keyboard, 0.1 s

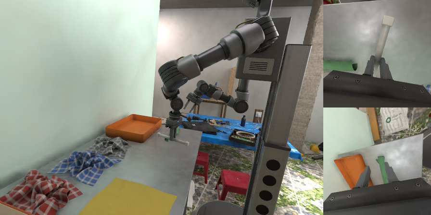R 222 282 1286, -39 91 16, 85 42 -31, 40. L 95 384 945, 0 100 0, -56 0 -83, 16. Base. Camera 452, 2 21 98, 100 -8 0

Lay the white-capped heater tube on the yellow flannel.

L> a1 r3 s2 e3 j1 x2
